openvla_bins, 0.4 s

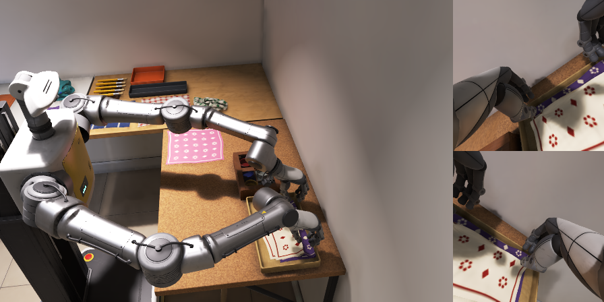R 249 277 1170, 12 77 63, 99 -15 0, 17, tips 16 34 135, 25 67 135, 6 68 136, -11 68 131. L 241 166 1308, 12 77 63, -99 15 1, 18, tips 16 -33 134, 25 -68 135, 7 -68 136, -12 -68 131. Base. Camera 1805, -4 -78 -63

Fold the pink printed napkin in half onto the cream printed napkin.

121 122 122 129 129 127 43 128 128 128 128 128 128 128 128 128 128 128 128 120 122 123 128 128 128 44 128 128 128 128 128 128 128 128 128 128 128 128 128 128 128
